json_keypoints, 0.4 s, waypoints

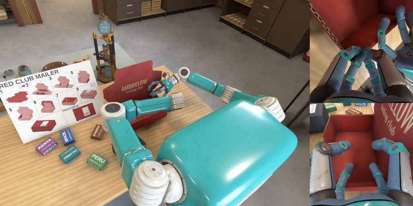R 528 -67 105, 6 92 -38, 70 -31 -64, 52, tips 0 -33 123, 33 0 123, 0 32 123, -30 0 123. L 440 -96 80, 58 -24 -78, 78 44 44, 0, tips 0 9 126, 8 0 126, 0 3 119, -10 0 124. Base. Camera -119 420 861, 55 -43 -71, -55 -83 8
{"right": {"points": [520.6, -177.1, 151.1, 502.8, -55.3, 128.1, 552.8, -77.8, 82.1], "thumb": [0.0, -33.5, 122.8], "index": [33.5, 0.0, 123.1], "middle": [0.0, 31.5, 123.3], "ring": [-30.2, 0.0, 122.6]}, "left": {"points": [371.0, -66.8, 173.9, 448.1, -91.8, 84.8, 432.4, -100.6, 76.0], "thumb": [0.0, 9.2, 125.8], "index": [8.3, 0.0, 125.6], "middle": [0.0, 2.7, 119.4], "ring": [-9.8, 0.0, 124.3]}, "base": [0.0, 0.0, 0.000]}

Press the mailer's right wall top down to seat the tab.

{"right": {"points": [522.2, -178.5, 141.5, 501.5, -55.5, 121.9, 555.9, -79.5, 70.8], "thumb": [0.0, -33.6, 123.2], "index": [33.4, 0.0, 123.2], "middle": [0.0, 38.6, 123.3], "ring": [-40.8, 0.0, 123.7]}, "left": {"points": [371.7, -66.0, 193.2, 447.5, -90.1, 102.9, 431.8, -98.8, 94.2], "thumb": [0.0, -3.6, 119.6], "index": [-5.5, 0.0, 118.1], "middle": [0.0, 4.7, 118.6], "ring": [1.7, 0.0, 118.6]}}
